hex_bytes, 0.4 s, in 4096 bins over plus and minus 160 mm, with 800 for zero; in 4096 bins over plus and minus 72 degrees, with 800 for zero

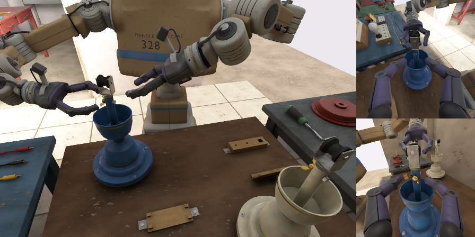R -207 278 441, 99 8 -8, -9 13 -99, 49, tips 0 -38 146, 0 28 145. L -100 232 427, -86 49 13, 15 1 99, 39, tips 0 29 146, 0 -27 147. Base. Camera 1263, 0 61 80, 100 -1 0

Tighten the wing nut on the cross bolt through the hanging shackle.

85D7875377FC8007FD99C80081A7FF8007BB80A8398026AE8008008009B4800800800800800800800800800
